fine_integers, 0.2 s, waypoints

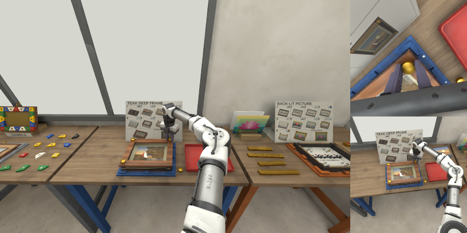R 887 42 71, 0 0 -100, -47 -88 0, 26. Base. Camera 260 1 616, 86 1 -51, 1 -100 0
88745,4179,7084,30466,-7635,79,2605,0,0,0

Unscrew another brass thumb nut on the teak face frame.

88746,4174,7084,31412,895,80,2071,8,-18,2
